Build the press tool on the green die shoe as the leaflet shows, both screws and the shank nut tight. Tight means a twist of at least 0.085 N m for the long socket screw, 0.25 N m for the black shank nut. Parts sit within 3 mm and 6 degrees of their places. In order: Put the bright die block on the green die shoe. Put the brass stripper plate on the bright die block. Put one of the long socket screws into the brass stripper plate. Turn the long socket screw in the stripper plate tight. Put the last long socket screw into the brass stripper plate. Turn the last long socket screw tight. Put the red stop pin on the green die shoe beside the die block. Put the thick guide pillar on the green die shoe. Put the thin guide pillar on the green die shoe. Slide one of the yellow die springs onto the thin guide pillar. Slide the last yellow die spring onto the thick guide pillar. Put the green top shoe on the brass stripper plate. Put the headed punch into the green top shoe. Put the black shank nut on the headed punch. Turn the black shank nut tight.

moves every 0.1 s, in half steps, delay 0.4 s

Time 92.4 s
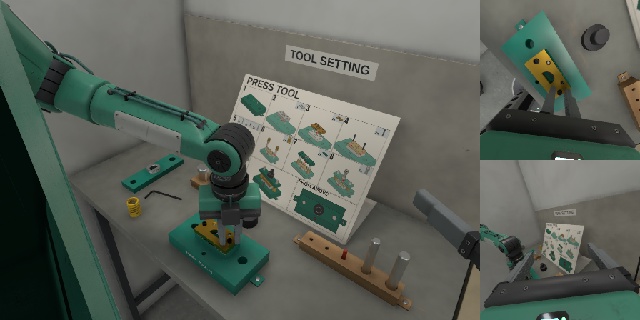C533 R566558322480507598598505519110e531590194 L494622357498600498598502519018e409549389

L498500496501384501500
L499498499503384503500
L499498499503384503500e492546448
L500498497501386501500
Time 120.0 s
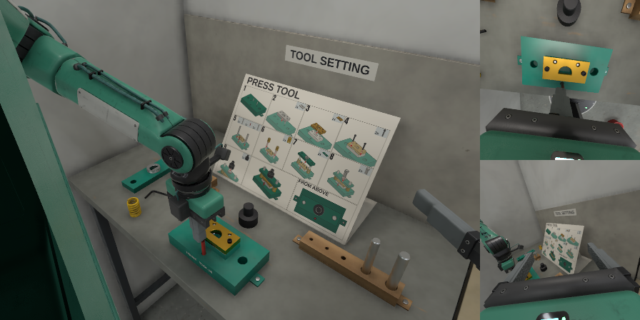C533 R566557322480507598598505519110e531589194 L479619357500600500571500430000e399533395

L497516497
L497520497
L496524499
L497526500
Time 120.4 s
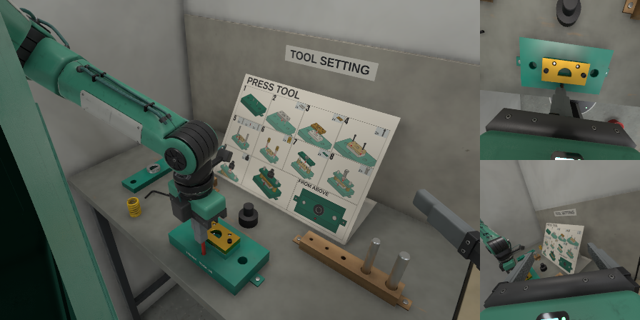C533 R566557322480507598598505519110e531589194 L479620357500600500571500430000e400534394

L496526499
L496526499
L496526499
L496526499
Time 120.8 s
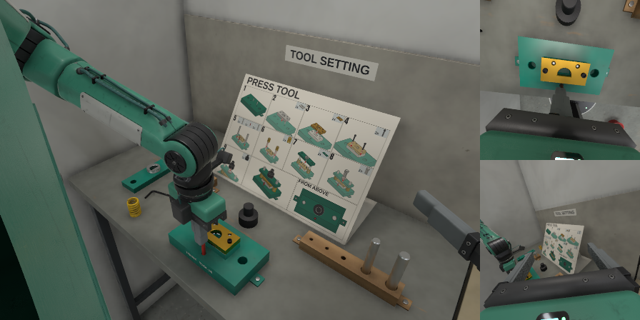C533 R566558322480507598598505519110e531589194 L479622357500600500571500430000e400534394

L496526499
L496526499
L497528500
L497532500
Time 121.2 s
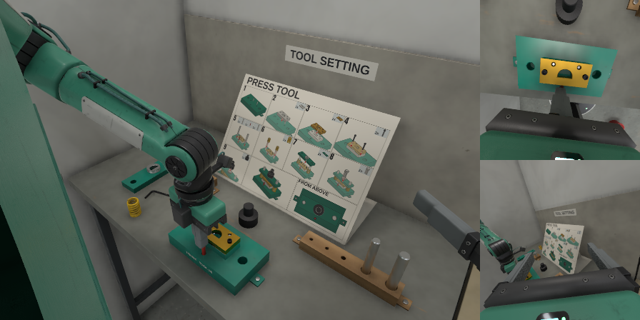C533 R566557322480507598598505519110e531589194 L479624357500600500571500430000e401535394

L500500500500500500500
L499500499
hold
hold
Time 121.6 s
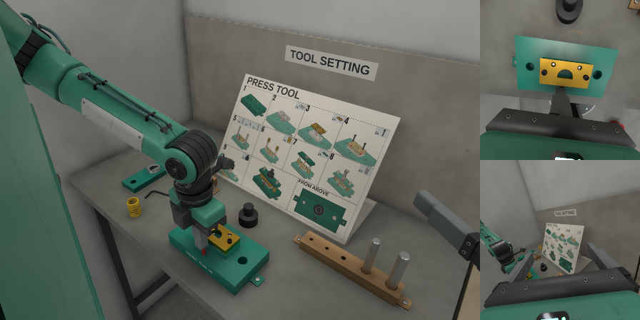C533 R565557321480507598598505519110e531589194 L479625357500600500571500430000e401536394

hold
hold
R501486487493502499500 L497500497
R504474476482506496500 L497496497500500503500
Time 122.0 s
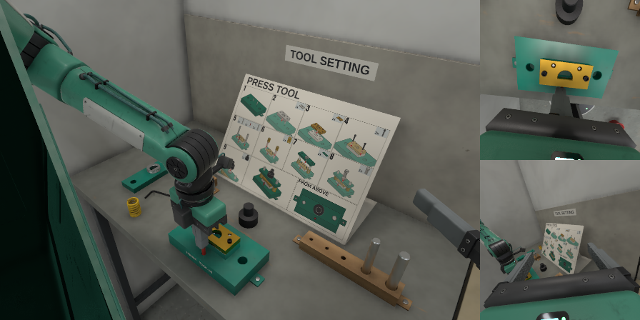C533 R566558322480507598598505519110e531590195 L479624357500600500571500430000e401536394

R506476453463510492500 L498476496
R507488432447514491500e560474472 L507452496501502499510
R509500421439518492500e564470476 L534436491504506496507
R511508416438518493500e570466484 L562434484506510494500
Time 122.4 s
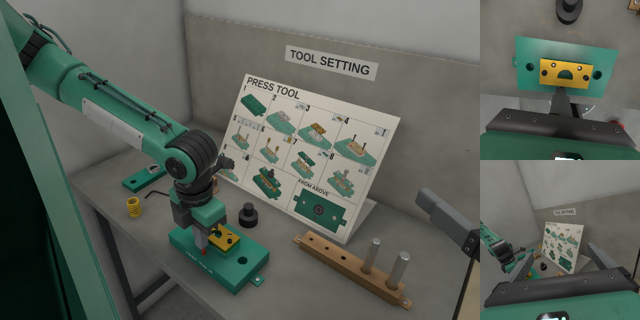C533 R566556321481509598598505519110e532589194 L479624357500600500571500430000e401536394

R512514415436518497500 L586442479507516493504
R512518415436518500500 L597452479508518491508
R509524415438518502500 L601462478508518491500
R505530419441518502500e578444488 L603468476507518490505
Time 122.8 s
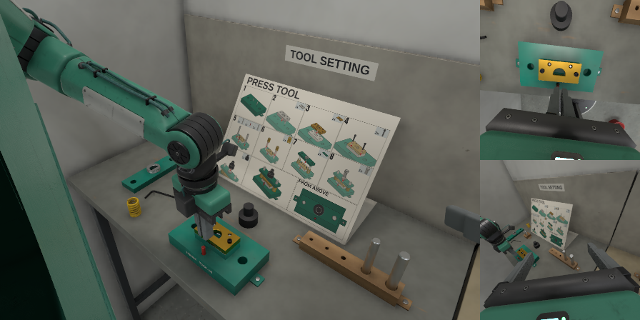C533 R568554306494548588600503505110e544584188 L484614356502600502569500428004e402534395

R501534438456512503500e566442471 L604470475508520488500
R500534462475506503500e542456468 L603474476508520488505
R497524480487502502500e521478481 L604476475507520487500
L603476476505518489504
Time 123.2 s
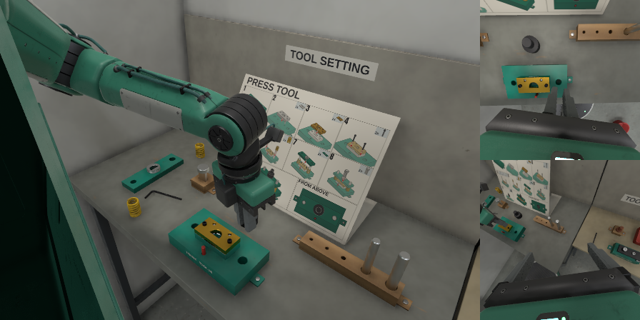C533 R570559289505582557599501490110e559576187 L505605352508599507559500419017e418542395

L601478478505518489500
R497498500 L600480476504518487504
L596484478504518487500
L593486478504518487504
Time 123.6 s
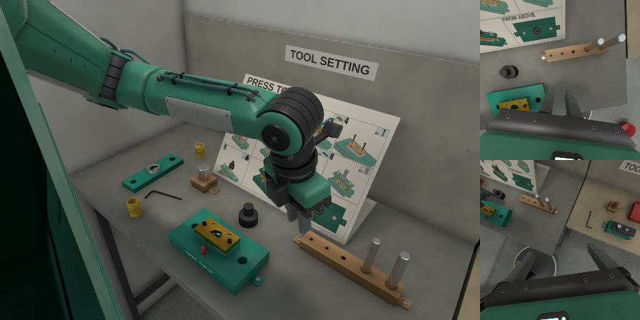C533 R571565281507591542599499485110e569566181 L528600347518598510547500411026e438549393

L587492478504516487500
L581500478503516489500
L575510483504514490500
L563520486503512491500
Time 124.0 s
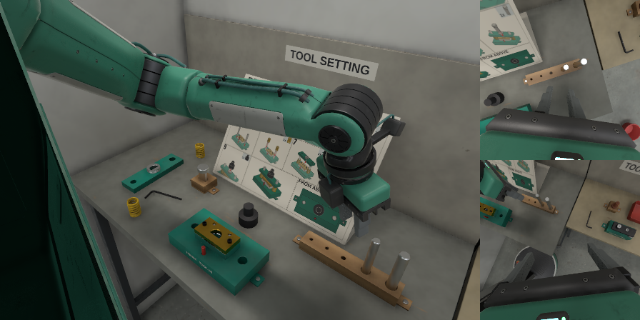C533 R571565282507591542599500485110e569566181 L550596343527596510534500406034e456550389

L539532491501508493500
L517538494501504496503
R497498500 L501526499
L497508500499500499500
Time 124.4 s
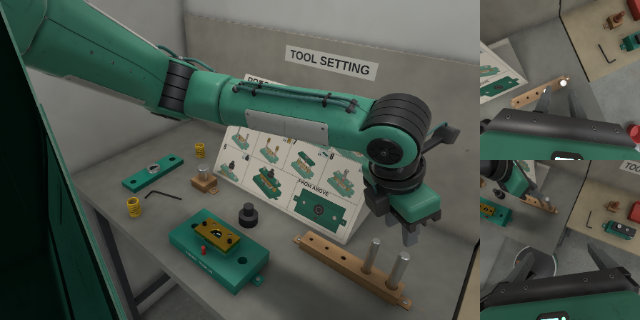C533 R571565282507591542599500485110e569566181 L568598339535593509523501403034e469551384

L497500500
hold
hold
hold
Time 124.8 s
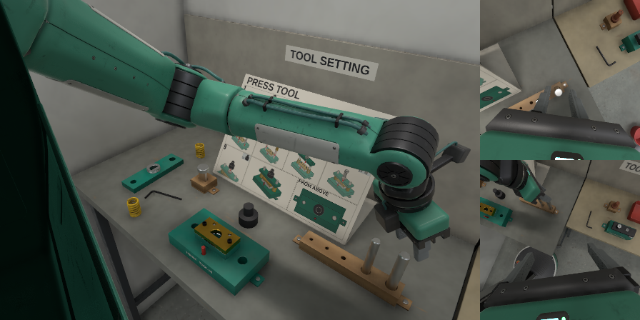C533 R571565282507591542599500485110e569566181 L572604338537592509521501402037e472553381

hold
hold
R494496500 L496498502
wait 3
L499516501501500499500
L500534500501500499497
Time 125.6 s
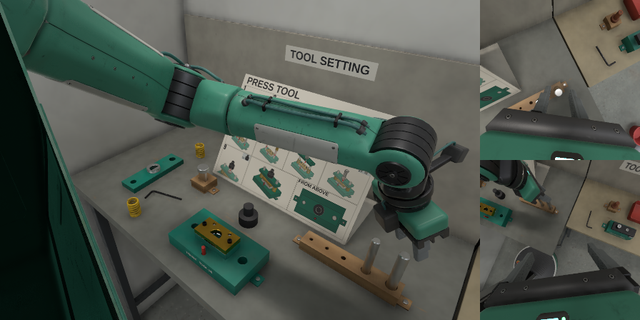C533 R571564282507591542599500485110e569566181 L572604338537592508521500402037e471553382

L500544500
L499544501500500497497
L499540501
L497532500500500500500
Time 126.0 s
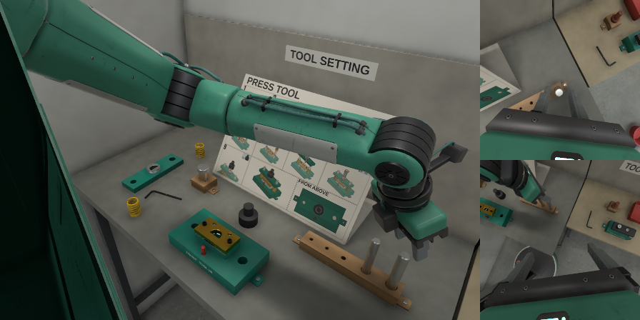C533 R571564282507591542599500485110e569566181 L572605339538592508521500402037e471553381

L499516499
hold
hold
L497498500500500500467
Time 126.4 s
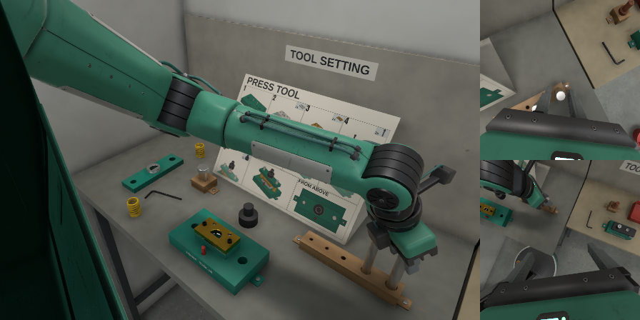C533 R571564282507591542599500485110e569566181 L572614339539592508521500402033e469556379

hold
hold
hold
hold
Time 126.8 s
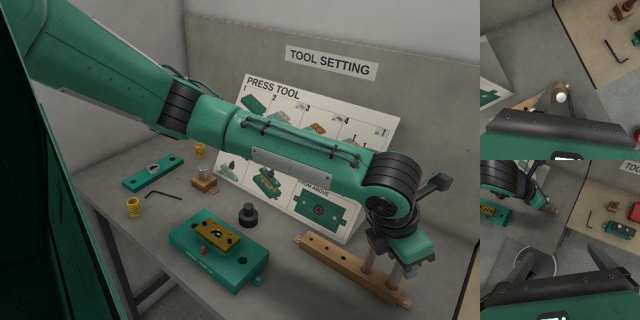C533 R571564282507591542599500485110e569566181 L572617339538592508520500402033e470557379

hold
L497476500
L496452499e502490507
L489430497500498500500
L473420496
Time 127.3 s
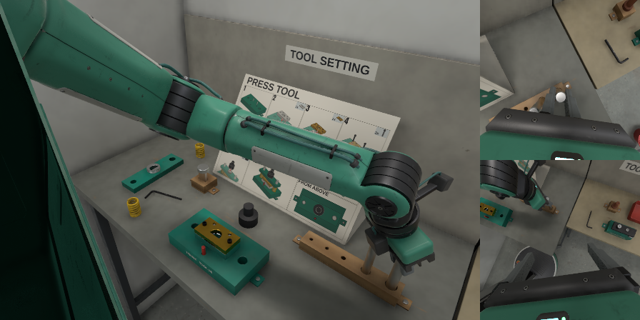C533 R571564282507591542599500485110e569566181 L572617339538592508520500402018e470557379

L445430494500494500500
L416448492500490500500
L401470488500488500500
L394484490500488500500
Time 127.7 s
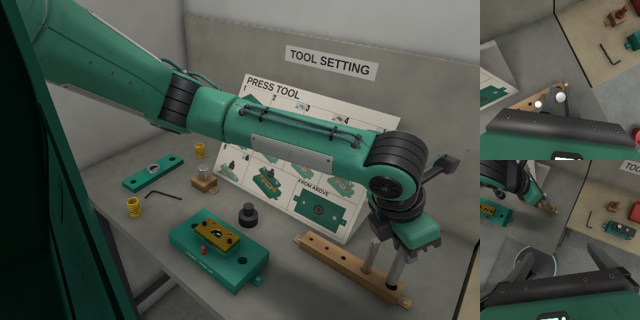C533 R571564282507591542599500485110e569566181 L570607338538592509521500402018e469555380

L391494493500488500500
L392498497500486500500e421506513
L393498506500486500500e415502513
L391498515499484501500
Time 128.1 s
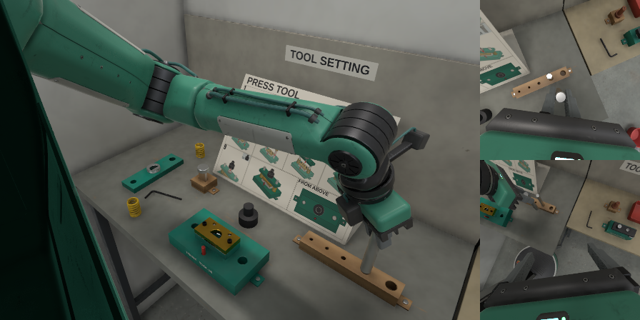C533 R571564282507591542599500485110e569566181 L553597336537592511528500404018e460553386

L395498530499484501500
L402498542500484500500
L409502549500484500500
L419510550501484501500
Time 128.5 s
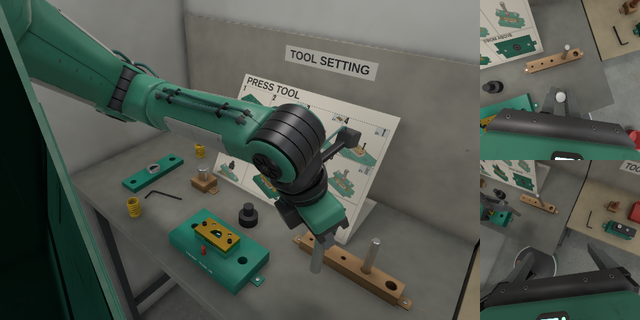C533 R571564282507591542599500485110e569566181 L530596337536592515538500407018e443553389

L437526543501486501500
L453542532500490500500
L472548518500494500500
L487544507
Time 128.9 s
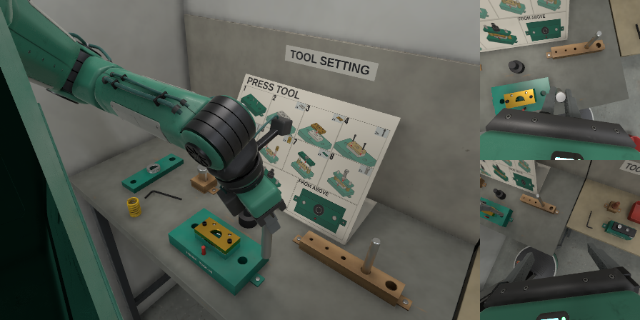C533 R570564282507591542599500485110e569566181 L510597346534592519549500413018e422546394

L497526500
L499506499
hold
hold
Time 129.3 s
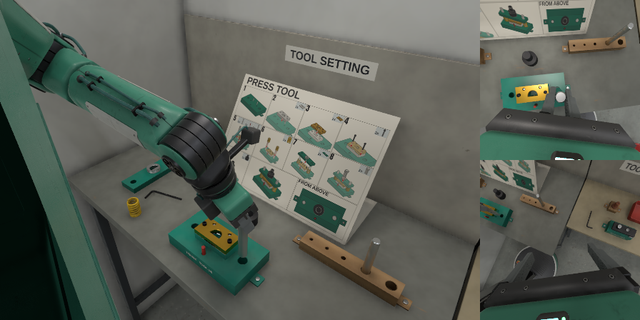C533 R570564282507591542599500485110e569566181 L501606352532592521554500416018e409540394

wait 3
L500496497
hold
L500498497
L500498497
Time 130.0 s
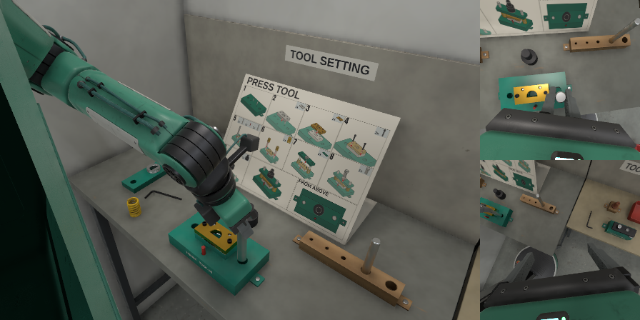C533 R571564282507591542599500485110e569566181 L501608352532592521554500416018e409541394

hold
L499498499
L499502499499500501500
L499506499
L500508497
L500508497
L499508499
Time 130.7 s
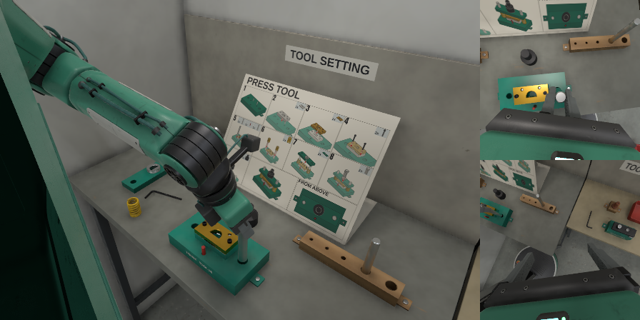C533 R571564282507591542599500485110e569566181 L501609352532592521554500416018e409541394

L497508497
L498510496499500499500
L498508496
L498506496
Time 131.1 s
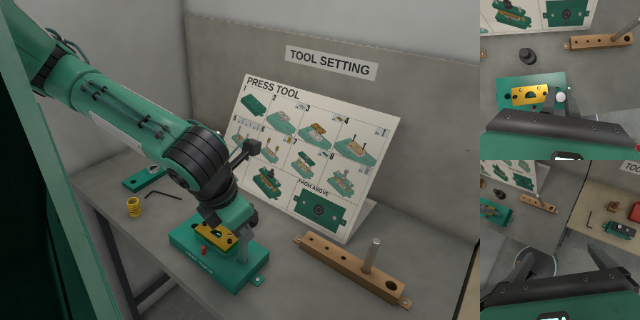C533 R571564282507591542599500485110e569566181 L501611353532592521554501416018e409542393

L498506496
L499508499
L499508499500500500500
L500506497
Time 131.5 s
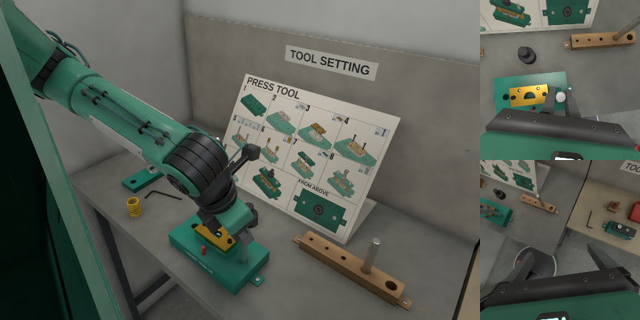C533 R571564282507591542599500485110e569566181 L501613352532592521554501416018e409543393

L500506497
L499508499
L499506499
hold
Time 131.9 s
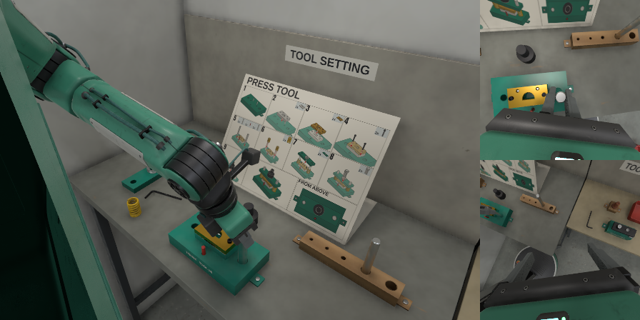C533 R571564282507591542599500485110e569566181 L501615352532592521554500416018e409544392

hold
hold
L499502499500500500511
L499494499
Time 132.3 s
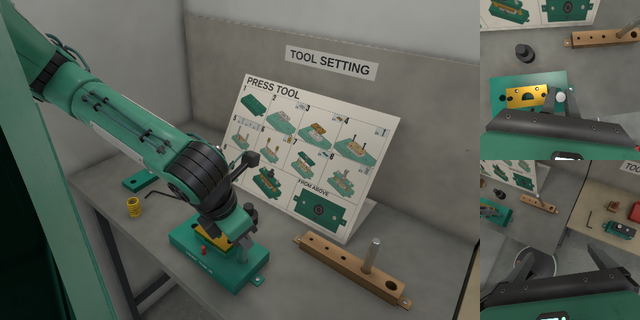C533 R570564282507591542599500485110e569566181 L501616352532592521554501416018e409544392

L499476499
L499452499
L500434497
L510426496500502500500
L542430493500506500500
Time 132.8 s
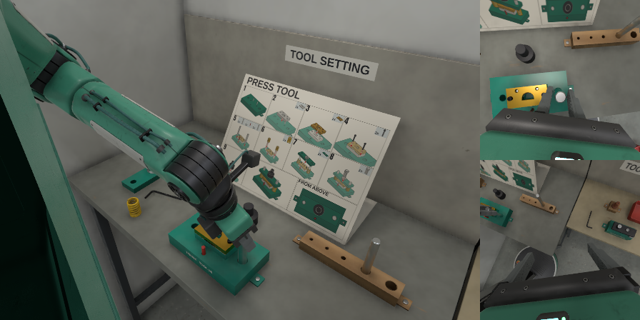C533 R571564282507591542599500485110e569566181 L501616352532592521554501416029e409544392

L573442492500510500500
L596456489500512500500
L603470487500514500503
L603480487500514500500
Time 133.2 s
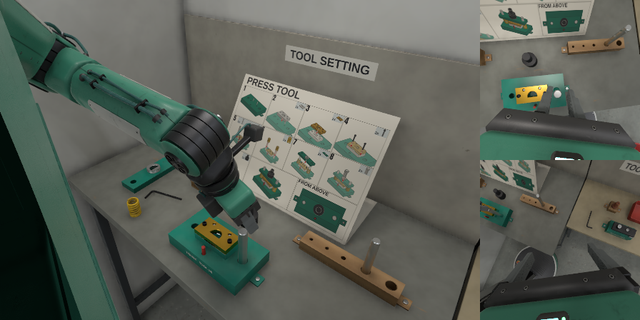C533 R570564282507591542599500485110e569566181 L503602352532592521553500415029e410540395

L602484489499514499500
L599488486499514499500
L597494488501514499500
L590500489501514499500
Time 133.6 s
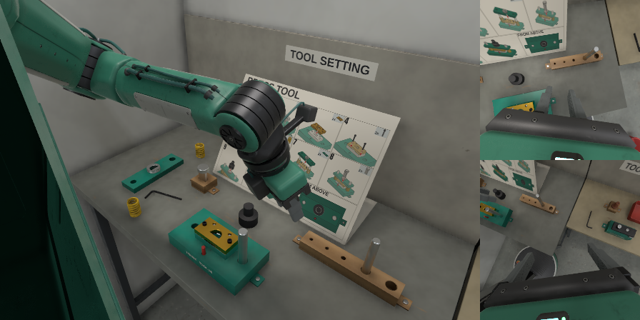C533 R571564282507591542599500485110e569566181 L524594351534592517545500411032e428545395

L585508489499512499500
L573518492499510499500
L559528493501508499500
L538538495501506499500
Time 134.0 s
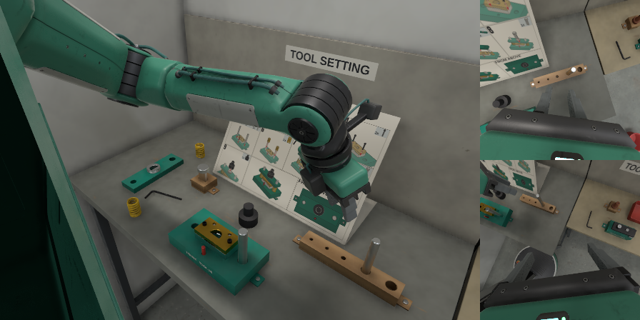C533 R571564282507591542599500485110e569566181 L546593348536592514536500407032e447547393

L517540497
L501526499
hold
hold
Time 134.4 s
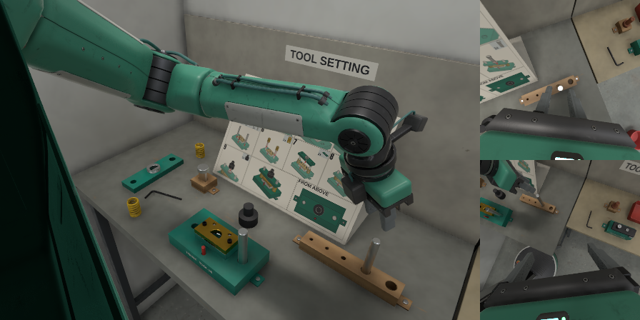C533 R571564282507591542599500485110e569566181 L560597347536592511529500404032e460549389

hold
hold
hold
hold
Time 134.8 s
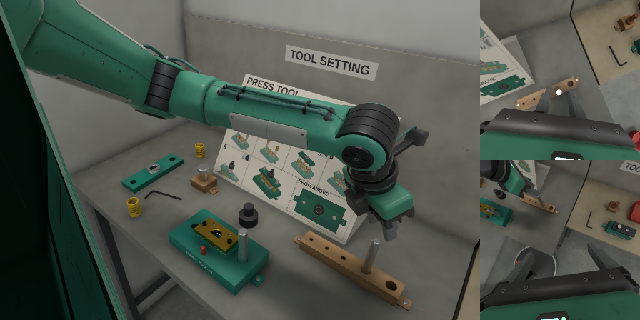C533 R571564282507591542599500485110e569566181 L562602347537592511528500404032e461551387

L497498500
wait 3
L500520500
L500542500
L499552499
L499548499500500500497
L499542499
L499536499
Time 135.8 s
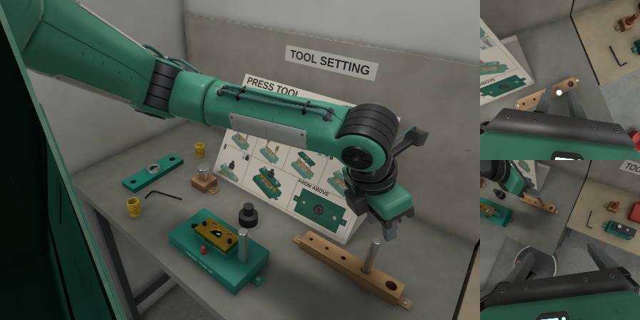C533 R571564282507591542599500485110e569566181 L562604347537592511528500404032e461551387

L497522500
hold
hold
L499496499499500499471
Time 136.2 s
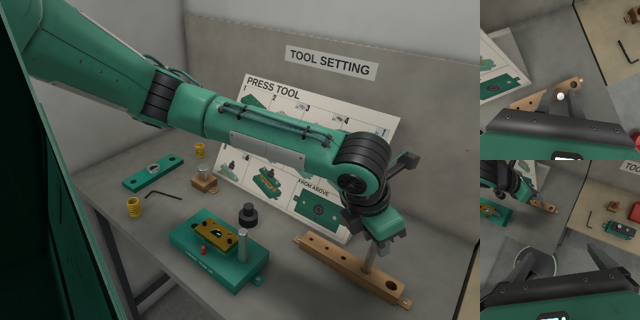C533 R571564282507591542599500485110e569566181 L563615347537592511528500404029e460555384

hold
hold
hold
hold
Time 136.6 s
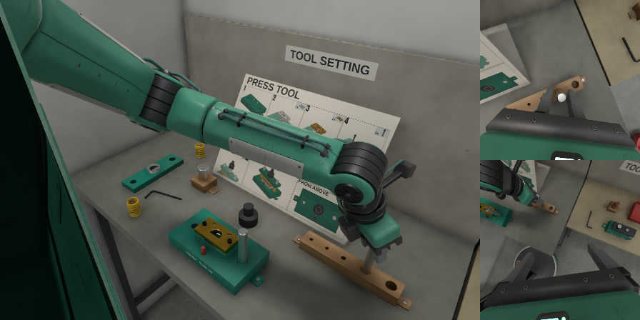C533 R571564282507591542599500485110e569566181 L562618347537592511528500404029e460556384

hold
L499476499
L497452500e503490506
L490428502501498499500
L476422505500494500500
L449424515500488500500
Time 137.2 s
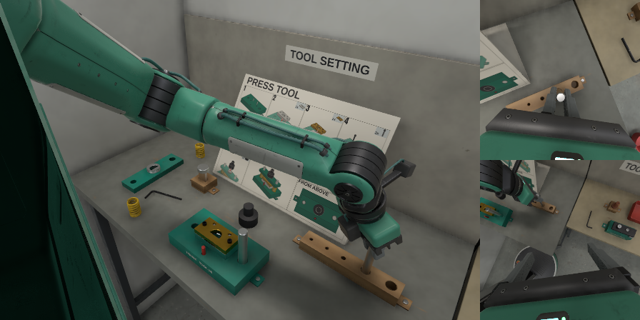C533 R571564282507591542599500485110e569566181 L562618347537592510528499404015e460556384

L424438525500482500500
L407456531500478500500
L400472532501476501500
L398484535501476501500
